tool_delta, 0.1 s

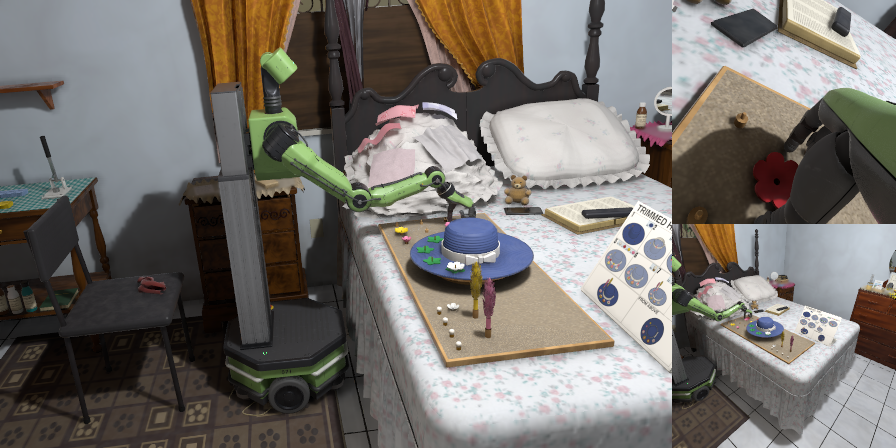R 417 837 2104, 1 100 9, 100 -1 -2, 45, tips 15 6 125, 15 88 125, 7 44 74, -10 40 66. Base. Camera 872, -3 36 93, 100 7 0

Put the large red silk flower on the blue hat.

R500500500500500500489t500509500i500489500m500500500r500500499 B500500500
